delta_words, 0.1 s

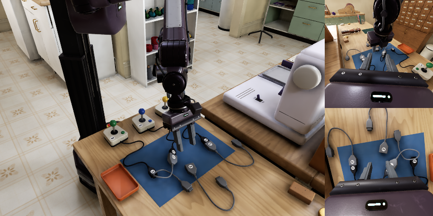R 80 543 533, 19 94 -28, -82 0 -57, 40. L 50 453 688, 13 31 -94, -99 7 -12, 40. Camera 604, 1 60 80, 100 -1 0

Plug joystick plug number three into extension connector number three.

R left 43 near 22 tipaway 1 L left 31 up 3 near 11 tipaway 1 cw 6 tipright 1
